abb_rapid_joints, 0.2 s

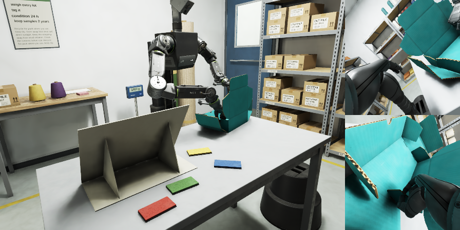R joints 25 42 -59 106 38 -54 -27, 432 -135 847, 24 -27 -93, 26 94 -20, 0, tips 15 35 89, 16 48 91, 5 38 53, -9 36 47, -18 35 42. L joints -34 70 -20 130 -47 -30 98, 358 254 931, 43 -13 -89, -85 26 -45, 81, tips 14 23 98, 18 -89 104, 3 -90 106, -10 -50 102, -27 -59 93. Torso joints 843. Base. Camera 959 -1264 1281, -59 75 -29, 80 60 -5
T_ROB_R: MoveAbsJ [24.9,42.5,-58.7,105.8,38.4,-54.0,-27.5], vmax, fine, tool0;
T_ROB_R: g_MoveTo 0.0;
T_ROB_R: Set_thumb [15.3,35.3,88.6];
T_ROB_R: Set_index [15.5,47.8,90.6];
T_ROB_R: Set_middle [5.5,37.5,52.8];
T_ROB_R: Set_ring [-8.7,36.1,47.2];
T_ROB_R: Set_little [-18.3,35.1,42.5];
T_ROB_L: MoveAbsJ [-34.5,70.4,-20.4,129.6,-46.5,-29.9,97.6], vmax, fine, tool0;
T_ROB_L: g_MoveTo 80.6;
T_ROB_L: Set_thumb [13.6,23.2,97.7];
T_ROB_L: Set_index [17.9,-89.3,104.1];
T_ROB_L: Set_middle [3.1,-89.9,105.5];
T_ROB_L: Set_ring [-10.4,-50.2,102.5];
T_ROB_L: Set_little [-26.5,-58.5,92.6];
Set_torso [842.9];
Set_base [0.0,0.0,0.0];

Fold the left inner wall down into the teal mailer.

T_ROB_R: MoveAbsJ [24.8,42.2,-58.9,105.0,38.3,-53.7,-27.7], vmax, fine, tool0;
T_ROB_R: Set_thumb [16.6,46.2,79.6];
T_ROB_R: Set_index [16.6,41.7,89.0];
T_ROB_R: Set_middle [5.5,37.4,53.1];
T_ROB_R: Set_ring [-8.8,36.3,47.2];
T_ROB_R: Set_little [-18.0,35.1,42.4];
T_ROB_L: MoveAbsJ [-28.2,54.2,-28.1,124.9,-50.9,-34.0,90.1], vmax, fine, tool0;
T_ROB_L: Set_thumb [13.6,24.0,97.2];
T_ROB_L: Set_index [18.0,-89.4,104.6];
T_ROB_L: Set_middle [3.0,-89.7,105.5];
T_ROB_L: Set_ring [-10.3,-48.0,102.3];
T_ROB_L: Set_little [-24.5,-52.5,91.6];
Set_base [0.0,0.2,0.0];
